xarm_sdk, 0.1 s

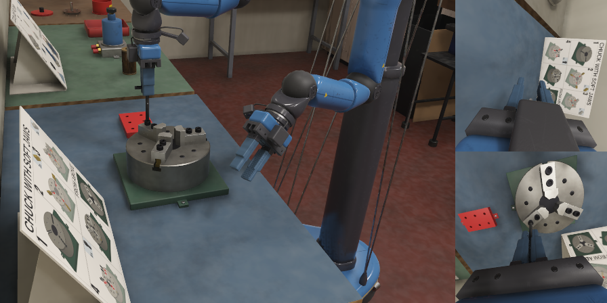R 631 125 226, 0 0 -100, -5 100 0, 7. L 480 449 165, 66 39 -64, 70 -1 72, 30. Base. Camera 791 1251 685, -28 -83 -49, -96 29 6
right.set_servo_cartesian([630.6, 124.8, 225.7, 179.8, 0.1, -177.0])
right.set_gripper_position(68)
left.set_servo_cartesian([480.3, 449.3, 165.5, 131.8, -15.9, 106.4])
left.set_gripper_position(269)
base.move(0.0, 0.0, 0.0)

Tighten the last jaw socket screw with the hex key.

right.set_servo_cartesian([629.9, 123.2, 225.6, 179.8, 0.1, -148.5])
right.set_gripper_position(1)
left.set_servo_cartesian([480.1, 449.4, 165.5, 131.8, -16.0, 106.4])
base.move(-0.1, 0.0, 0.0)
